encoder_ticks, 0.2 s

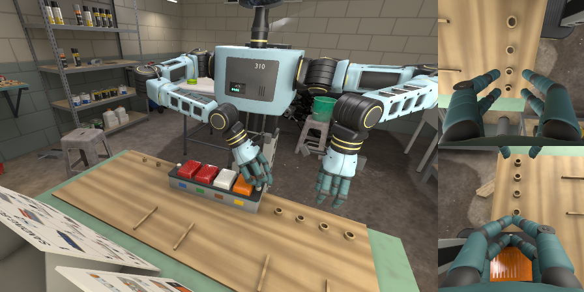R joints 83 15 -99 101 -95 43 -98, 375 156 97, -3 62 -79, 100 6 1, 0, tips 18 -4 131, 19 8 131, -19 5 129, -19 -8 131. L joints 115 80 -121 124 -90 82 -134, 383 321 119, 0 0 -100, -100 -6 0, 34, tips 19 25 131, 19 -25 131, -19 -25 131, -19 25 131. Torso joints 726. Base. Camera 878 236 464, -81 -37 -47, -43 90 4
2990,2216,919,3198,970,2533,933,0,18,-4,131,19,8,131,-19,5,129,-19,-8,131,3360,2963,667,3458,1019,2984,521,34,19,25,131,19,-25,131,-19,-25,131,-19,25,131,726,0,0,2048

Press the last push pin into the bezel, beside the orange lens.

3003,2221,933,3210,989,2550,937,0,18,-8,131,19,10,130,-19,9,130,-19,-10,131,3362,2963,668,3459,1020,2987,521,34,19,25,131,19,-25,131,-19,-26,131,-19,25,131,725,0,0,2048
